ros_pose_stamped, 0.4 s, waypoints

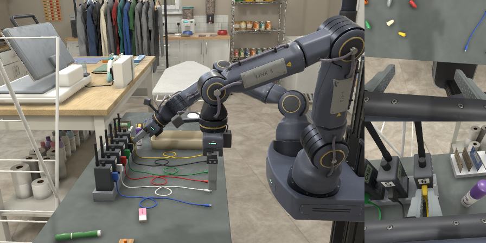R 701 -118 887, 77 1 -64, 2 -100 0, 9. L 388 377 1005, 0 0 -100, 0 -100 0, 110. Base. Camera 391 1159 1426, 9 -94 -34, -100 -8 -2
right_pose: {position: {x: 0.7008, y: -0.1185, z: 0.8874}, orientation: {x: -0.906, y: -0.008, z: -0.422, w: 0.001}}
right_gripper: {position: 0.0087}
left_pose: {position: {x: 0.3882, y: 0.3771, z: 1.0052}, orientation: {x: 1.000, y: 0.000, z: -0.001, w: 0.000}}
left_gripper: {position: 0.1100}
base: {forward: 0.0000, left: 0.0000, turn_left: 0.000}

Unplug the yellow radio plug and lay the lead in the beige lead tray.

right_pose: {position: {x: 0.6690, y: -0.1181, z: 0.8948}, orientation: {x: -0.906, y: -0.008, z: -0.422, w: 0.001}}
right_gripper: {position: 0.0004}
left_pose: {position: {x: 0.3870, y: 0.3768, z: 1.0055}, orientation: {x: 1.000, y: 0.000, z: 0.000, w: 0.000}}
base: {forward: 0.0002, left: 0.0000, turn_left: 0.000}
